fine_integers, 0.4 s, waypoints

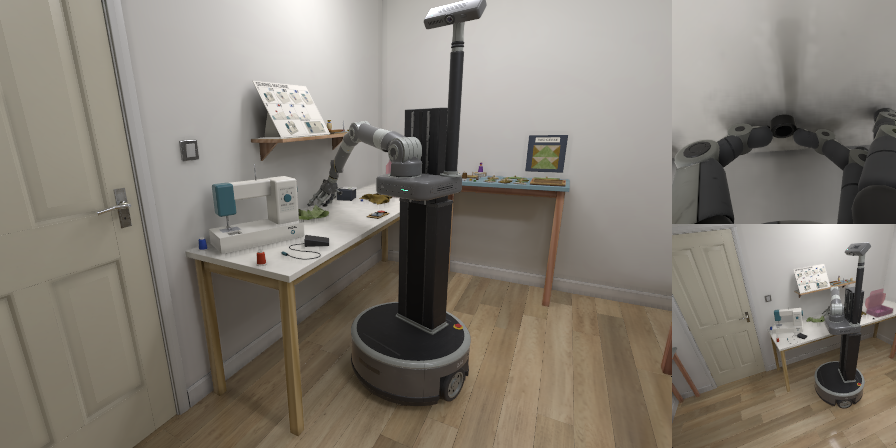R -96 -800 14, 10 -40 -91, 99 16 4, 25, tips 0 -26 157, 30 117 163, 0 22 160, -30 111 168. Base. Camera 1325 1055 533, -61 -75 -27, -77 64 -3
-9643,-80027,1391,18063,21059,-3484,2464,0,-2615,15748,3034,11702,16339,0,2179,15955,-3034,11126,16761,0,0,0

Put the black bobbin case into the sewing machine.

-9660,-79920,2008,18084,21126,-3584,964,0,-2375,15672,3034,10902,16938,0,1672,15765,-3034,10113,17335,-2,0,0
